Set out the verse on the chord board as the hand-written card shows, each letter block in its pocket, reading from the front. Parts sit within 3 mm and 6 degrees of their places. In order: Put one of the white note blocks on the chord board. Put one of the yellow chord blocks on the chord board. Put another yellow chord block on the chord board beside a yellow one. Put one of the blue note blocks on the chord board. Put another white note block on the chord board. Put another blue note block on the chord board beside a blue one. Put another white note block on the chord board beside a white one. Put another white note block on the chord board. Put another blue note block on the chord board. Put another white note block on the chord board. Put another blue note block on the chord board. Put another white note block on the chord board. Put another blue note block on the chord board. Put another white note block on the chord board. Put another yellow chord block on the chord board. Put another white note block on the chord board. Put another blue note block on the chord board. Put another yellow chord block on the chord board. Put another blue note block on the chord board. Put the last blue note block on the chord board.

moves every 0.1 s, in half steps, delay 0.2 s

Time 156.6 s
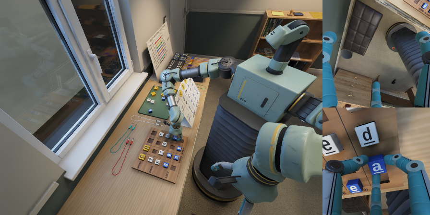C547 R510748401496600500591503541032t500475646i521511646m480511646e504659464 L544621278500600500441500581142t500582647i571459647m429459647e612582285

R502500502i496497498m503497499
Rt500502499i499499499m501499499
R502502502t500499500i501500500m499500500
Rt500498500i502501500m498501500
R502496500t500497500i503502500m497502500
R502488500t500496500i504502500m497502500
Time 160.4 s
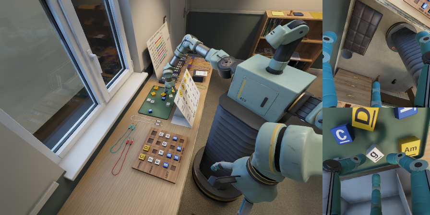C547 R509742518511599499590491543044t500470647i526515647m474515647e545627522 L544621279500600500441500581142t500582647i571459647m429459647e612582285

hold
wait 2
R502508500
R502522500
R502534500500502500500
R502536502
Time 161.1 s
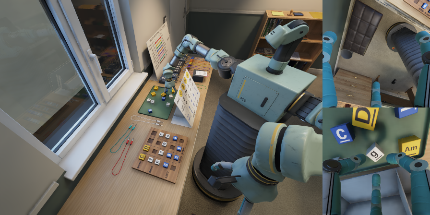C547 R509742518511599499590491543044t500470647i526515647m474515647e545627522 L544621279500600500441500581142t500582647i571459647m429459647e612582285

R502532500
R502526500
R502516500
hold
hold
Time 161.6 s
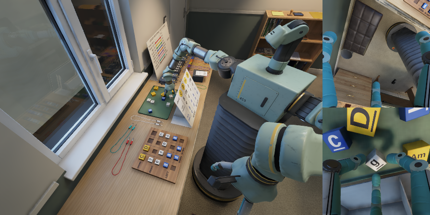C547 R509750518511599499590491542044t500470647i526515647m474515647e540631519 L544621279500600500441500581142t500582647i571459647m429459647e612582285

hold
Rt500504500i496498500m504498500
R504498499t500505500
Rt500505500i496498500m504498500
R504500497t500505500i496498500m504498500
Rt500505500i496498500m504497500
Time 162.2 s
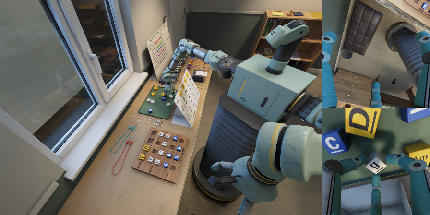C547 R509751518511599499590491542038t500473647i524513647m476514647e539632518 L544621279500600500441500581142t500582647i571459647m429459647e612582285

R502496498t500501500i499500500m501500500
R502480500t500503499i495497498m505497498
R502460498t500505497i492496496m508496496
R498438488
R492430469500502502500m507497497
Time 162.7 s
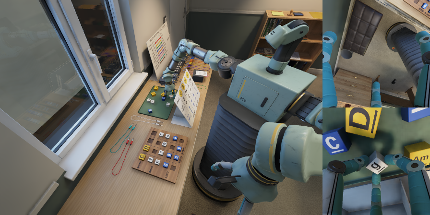C547 R509751518511599499590491542033t500477647i522512647m478512647e539632518 L544621279500600500441500581142t500582647i571459647m429459647e612582285

R477440432500508502500
R464458398500512500500t500504499
R455478371500516500500
R453490359500518500500
R455496355500518500500
